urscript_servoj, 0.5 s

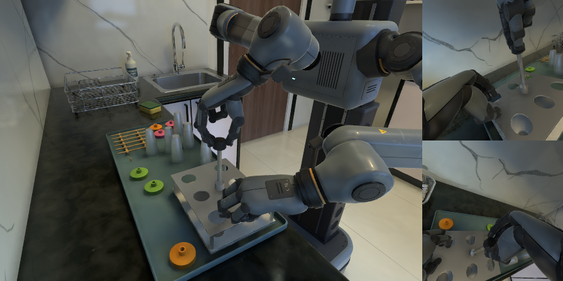R joints 103 15 -83 77 74 -103 122, 593 110 193, -1 1 -100, 73 -68 -1, 20, tips 17 28 123, 25 65 125, 6 65 124, -13 42 57. L joints 24 68 -29 110 83 -33 12, 614 198 82, 12 -49 -86, -87 36 -33, 23, tips 17 -27 123, 25 -66 125, 6 -67 124, -13 -40 67. Torso joints 628. Base. Camera 852 462 428, -49 -73 -48, -82 57 -2
servoj([1.8047, 0.2688, -1.4431, 1.3388, 1.2932, -1.7918, 2.1236]) # right
rq_move(201) # right
set_thumb([0.017, 0.028, 0.123]) # right
set_index([0.025, 0.065, 0.125]) # right
set_middle([0.006, 0.065, 0.124]) # right
set_ring([-0.013, 0.042, 0.057]) # right
servoj([0.4160, 1.1783, -0.5025, 1.9250, 1.4467, -0.5724, 0.2080]) # left
rq_move(194) # left
set_thumb([0.017, -0.027, 0.123]) # left
set_index([0.025, -0.066, 0.125]) # left
set_middle([0.006, -0.067, 0.124]) # left
set_ring([-0.013, -0.040, 0.067]) # left
set_torso([0.628])
set_base([0.000, 0.000, 0.0000])

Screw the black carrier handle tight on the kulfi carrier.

servoj([1.8434, 0.2007, -1.4715, 1.2255, 1.3752, -1.8465, 2.2250]) # right
rq_move(239) # right
set_thumb([0.018, 0.043, 0.119]) # right
set_index([0.024, 0.057, 0.122]) # right
set_middle([0.006, 0.058, 0.121]) # right
set_ring([-0.013, 0.042, 0.056]) # right
servoj([0.4119, 1.1751, -0.5067, 1.9206, 1.4475, -0.5705, 0.2005]) # left
rq_move(174) # left
set_thumb([0.014, -0.020, 0.125]) # left
set_ring([-0.013, -0.041, 0.067]) # left
set_base([0.000, 0.000, 0.0001])
